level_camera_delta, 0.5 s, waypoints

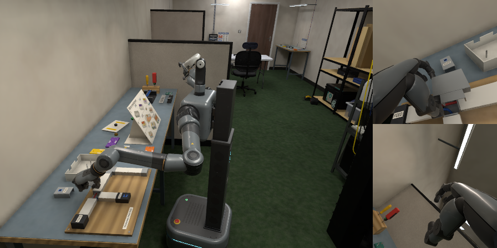R -27 432 2056, -27 48 84, -39 -85 36, 31, tips 17 14 108, 27 79 110, 6 44 75, -13 40 67. L -435 722 842, -10 98 18, 98 7 18, 24, tips 16 -19 108, 26 -74 109, 6 -45 64, -14 -43 56. Base. Camera 1626, 1 42 91, 100 -2 0

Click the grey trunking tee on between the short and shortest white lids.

R500500500t500500500i500500500m500500500r500500500 L519523476505496491484t504472489i498526487m500500500r500500500 B500500500
